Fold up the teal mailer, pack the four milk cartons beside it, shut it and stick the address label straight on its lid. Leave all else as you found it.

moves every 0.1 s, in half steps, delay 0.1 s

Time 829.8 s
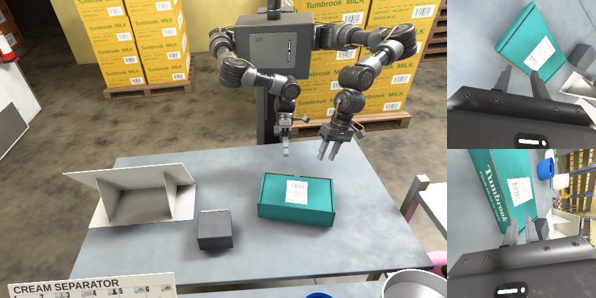C539 R541687462492557418487418444015e494618513 L573677443471593480410466474040e639596496

done
